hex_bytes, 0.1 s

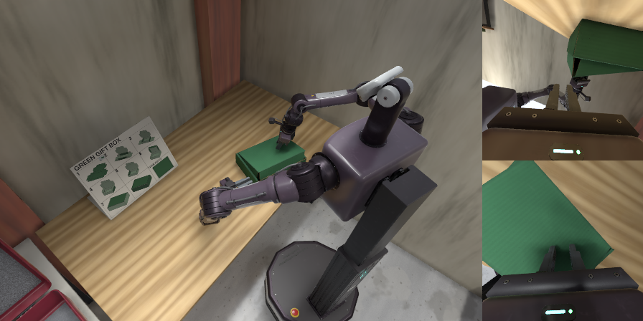R 206 1173 1078, -23 97 11, 16 -7 98, 26. L 50 1157 835, 86 0 51, -50 8 86, 13. Base. Camera 2073, 1 77 64, 100 -1 0

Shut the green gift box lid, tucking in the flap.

7F57F580D7D88287F9C2B800800800800800800E1D800800800
